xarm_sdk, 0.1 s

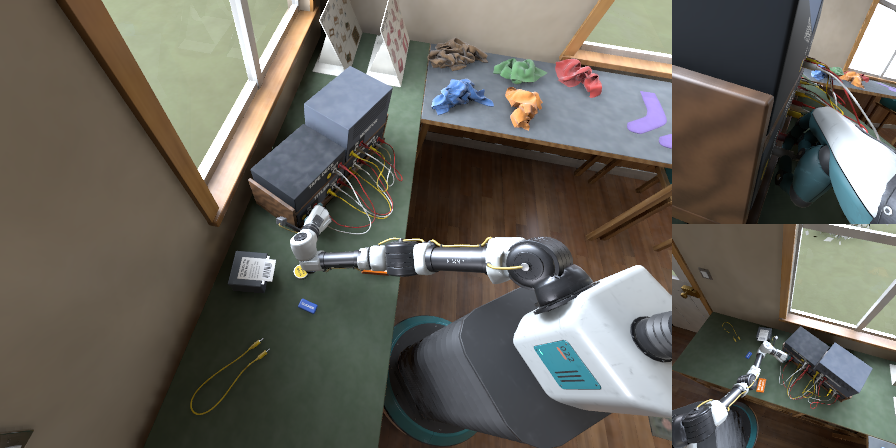R 322 -704 47, -7 -55 -83, -83 -43 35, 0, tips 15 38 105, 18 58 108, 6 45 63, -10 43 56, -23 41 51. Base. Camera 509 -141 1054, -22 -43 -88, -92 40 3
arm.set_servo_cartesian([322.1, -703.8, 46.5, 157.3, -25.4, -52.7])
arm.set_gripper_position(0)
arm.move_thumb(15.3, 37.5, 105.0)
arm.move_index(18.3, 57.6, 108.2)
arm.move_middle(6.2, 45.0, 62.5)
arm.move_ring(-10.4, 42.5, 56.0)
arm.move_little(-22.5, 41.3, 50.9)
base.move(0.0, 0.0, 0.0)

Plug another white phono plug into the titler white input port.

arm.set_servo_cartesian([323.8, -707.3, 48.9, 157.4, -25.3, -51.7])
arm.move_thumb(21.7, 62.3, 86.0)
arm.move_index(24.8, 30.2, 87.0)
arm.move_middle(6.1, 44.5, 62.8)
arm.move_ring(-10.5, 42.7, 55.9)
arm.move_little(-22.2, 41.3, 50.8)
base.move(0.2, -0.2, 0.0)
